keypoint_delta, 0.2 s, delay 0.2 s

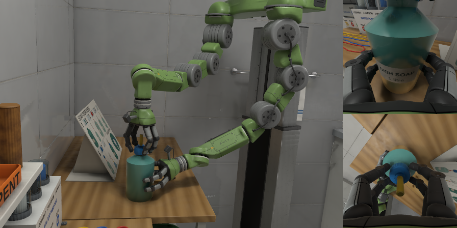R -90 346 1070, 0 100 0, -84 0 54, 40, tips 18 -28 147, 18 28 146, -18 29 147, -18 -27 147. L -87 459 1072, -86 21 -47, -48 0 88, 92, tips 18 54 147, 18 -53 147, -18 -53 147, -18 54 147. Base. Camera 1308, 1 20 98, 100 -5 0

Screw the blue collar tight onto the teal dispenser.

R500500500490500507510500494t500506500i500494500m500494500r500506500 L500500500507500487493500513t500473499i500544493m500544493r500454493 B500500500
